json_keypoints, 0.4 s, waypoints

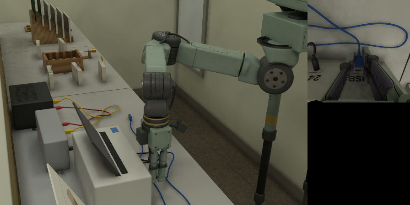R 698 177 65, 1 1 -100, -4 100 1, 15. Base. Camera 1025 1044 666, -32 -86 -39, -94 34 1
{"arm": {"points": [696.3, 174.9, 185.3, 698.5, 159.2, 65.1, 697.1, 193.9, 65.6]}, "base": [0.0, 0.0, 0.000]}

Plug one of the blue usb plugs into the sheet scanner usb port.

{"arm": {"points": [707.8, 174.9, 185.8, 708.7, 166.3, 65.7, 707.9, 186.3, 65.9]}}
